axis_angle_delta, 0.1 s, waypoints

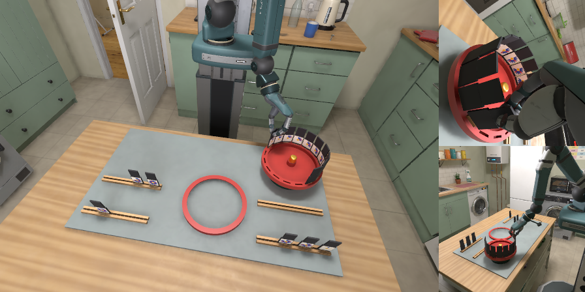R 396 265 964, 32 -11 -94, 48 88 6, 0, tips 16 38 124, 21 53 125, 4 52 125. Base. Camera 1002 129 1479, -69 -7 -72, -15 99 5

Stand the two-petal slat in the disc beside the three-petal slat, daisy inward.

position: 0.0 0.0 0.1; rotation: 0.07 -0.88 -0.46 0.1; gripper: 0.0; thumb: 0.1 0.8 -0.3; index: 0.0 -0.5 -0.2; middle: 0.0 -0.4 -0.2
base: 0.0 0.0 0.0
